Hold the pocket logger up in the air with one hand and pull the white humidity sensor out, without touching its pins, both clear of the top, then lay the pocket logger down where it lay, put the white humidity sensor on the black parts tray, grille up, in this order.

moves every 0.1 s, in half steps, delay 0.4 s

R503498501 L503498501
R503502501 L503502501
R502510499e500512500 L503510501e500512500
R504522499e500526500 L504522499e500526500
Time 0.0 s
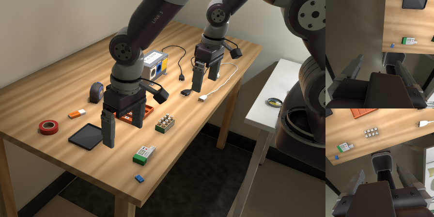C533 R548630487500600500559500581094e594521479 L489629415500600500559500581094e534519406

R504534501e500536500 L504532499e500536500
R503544501e496544501 L503542501e496542501
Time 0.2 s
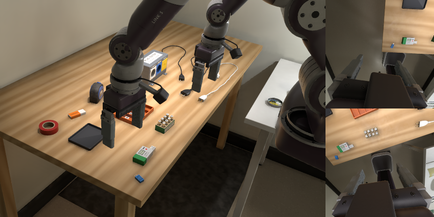C533 R548630487501600500559500581094e594521479 L489629415500600500559500581094e534519406

R503548501e496546501 L503546501e494546502
R502544499e496544501 L503544501e496544501
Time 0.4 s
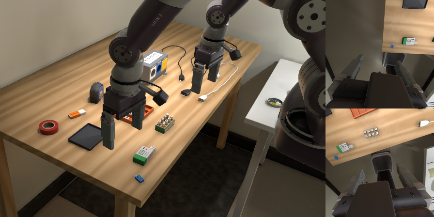C533 R548632487501600500559500581094e594522479 L489631415500600500559500581094e534520406

R502540499e498540501 L503540501e498542501
R504536501e500538500 L504534501e502540499
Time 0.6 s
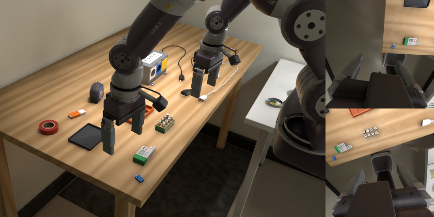C533 R548636487501600500559500581094e594526479 L489636415500600500559500581094e534524406

R504536501e502540499 L504534499e502540499
R503538501e500542500 L502538499e500542500
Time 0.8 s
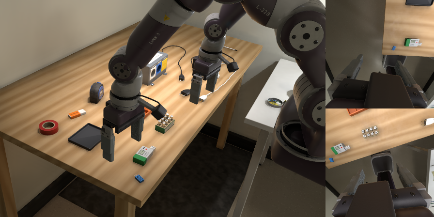C533 R548642487501600500559500581094e594531479 L489641415500600500559500581094e533529406

R502540499e498542501 L503540501e498544501
R502540499e498542501 L503540501e498542501
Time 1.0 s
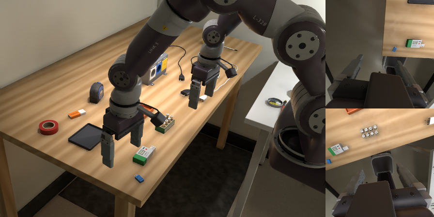C533 R548646487501600500559500581094e593535479 L489646415500600500559500581094e533534406

R503538501e500542500 L502538499e500540500
R503540501e500542500 L502538499e500542500
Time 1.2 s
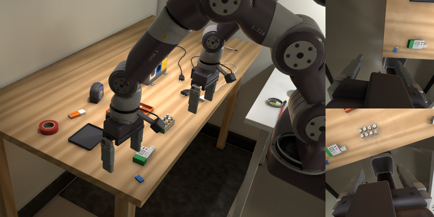C533 R548651487500600500559500581094e594539479 L489650415500600500559500581094e533538406

R503542501e498544501 L503538501e500542500
R502538499e500542500 L503538501e500542500
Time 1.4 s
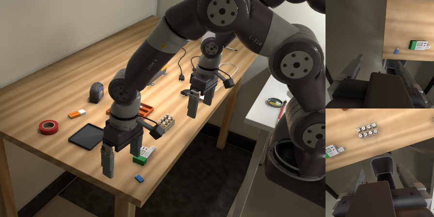C533 R548655487501600500559500581094e593544479 L489655415500600500559500581094e533542406

R502538499e500540500 L503538501e500542500
R504538501e500540500 L502536499e500540500
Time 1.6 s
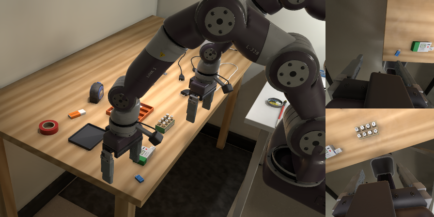C533 R548660487501600500559500581094e594549479 L489659415500600500559500581094e533547406

R503530501e504536501 L502530499e502536499
R502518499e504526501 L503520501e504526501
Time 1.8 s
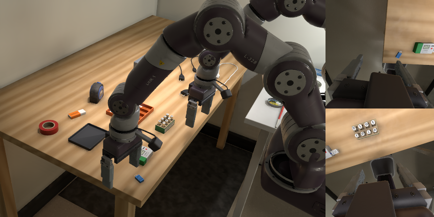C533 R548665487501600500559500581094e593553479 L489664415500600500559500581094e533552406

L503506501
R503500501
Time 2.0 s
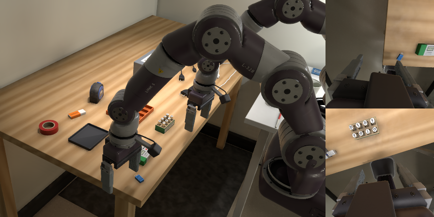C533 R548669487501600500559500581094e594558479 L489668415500600500559500581094e533556406

R503500501
hold
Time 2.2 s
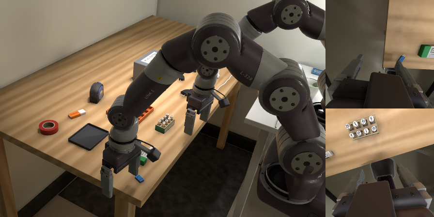C533 R548672487500600500559500581094e594562479 L489671415500600500559500581094e534560406

hold
R497494499499494504460 L505498507500508500476
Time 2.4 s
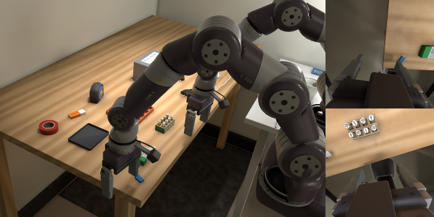C533 R548672487500600500559500581094e594563479 L489671415500600500559500581094e534561406

R492488496499486509460 L508496512501516502500
R487482494498476513467 L512492521503528501500
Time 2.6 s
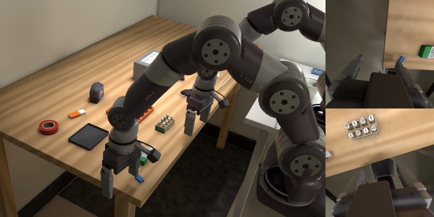C533 R548672487501600500559500581094e594563479 L489672415500600500559500581094e534561406

R480476492500466517500 L513490531504538501500
R475472490498460520500 L513490538504544501500
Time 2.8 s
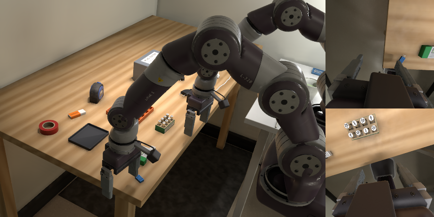C533 R548672487500600500558500581093e594563479 L489672415500600500560500580093e534561406

R475470488497458522500 L516490539504548501500
R474468486498458524500 L516490539504550501500
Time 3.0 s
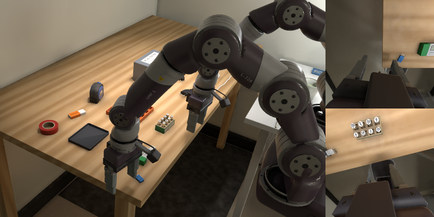C533 R547671486496600499553503585051e595562479 L490671417499600501566500575070e534561407

R474466486498456524500 L516492539504550501500
R474466486497456522500 L516492541504548501500
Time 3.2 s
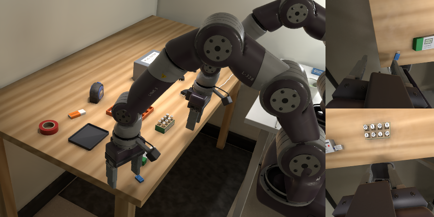C533 R544668485490599498540506591046e597560479 L491670421499600502577499564070e535560408

R475468488497456522500 L516492541504548501500
R474466486498456524500 L516492539504548501500
